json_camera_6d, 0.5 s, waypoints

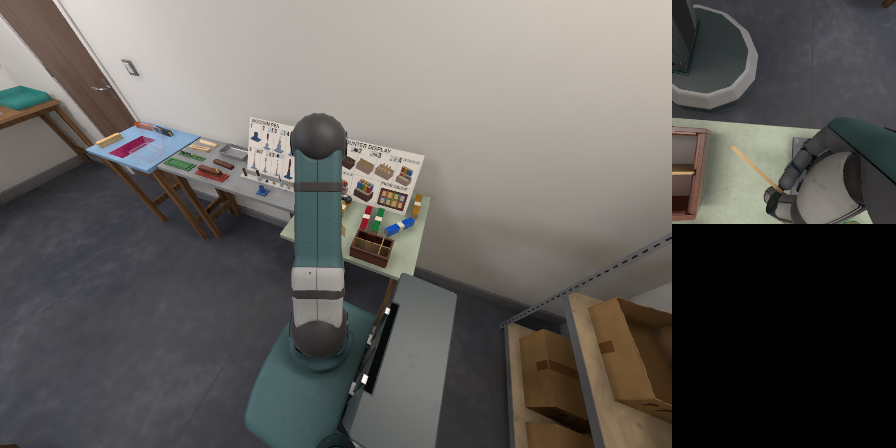R 12 -21 935, 53 26 81, -70 67 25, 0, tips 20 45 120, 19 56 107, 6 43 74. Base. Head -64 50. Camera 855, 0 -64 -77
{"arm": {"position": [0.012, -0.021, 0.935], "rotation": [0.472, 0.699, -0.538, -0.704, 0.666, 0.248], "gripper": 0.000, "thumb": [0.020, 0.045, 0.120], "index": [0.019, 0.056, 0.107], "middle": [0.006, 0.043, 0.074]}, "base": [0.000, 0.000, 0.000], "head": [-1.117, 0.874]}

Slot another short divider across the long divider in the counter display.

{"arm": {"position": [0.124, 0.013, 0.906], "rotation": [-0.134, 0.804, -0.580, -0.782, 0.274, 0.560], "gripper": 0.000, "thumb": [0.022, 0.054, 0.116], "index": [0.019, 0.054, 0.107], "middle": [0.007, 0.043, 0.074]}, "base": [0.000, 0.000, 0.000], "head": [-1.117, 0.874]}
